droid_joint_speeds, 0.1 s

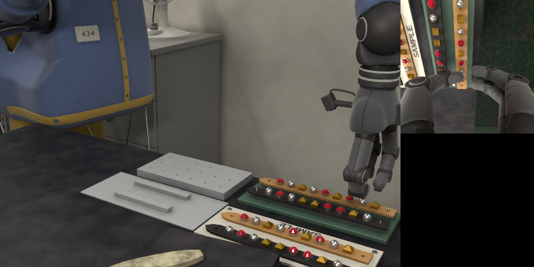R joints 111 8 -127 60 -71 34 43, 988 -77 41, 0 0 -100, -14 99 0, 14, tips 0 -19 158, 15 17 160, -15 17 160. Torso joints 444. Base. Camera 1312 -801 396, -66 68 -32, 72 70 0

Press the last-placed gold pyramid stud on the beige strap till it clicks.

[0.00, 0.01, -0.15, 0.07, 0.19, 0.04, 0.10, 0.91, 0.000, 0.000, 0.000, 0.000, 0.000, 0.000, 0.000, 0.000, 0.000, -0.004, 0.000, 0.000, 0.00]
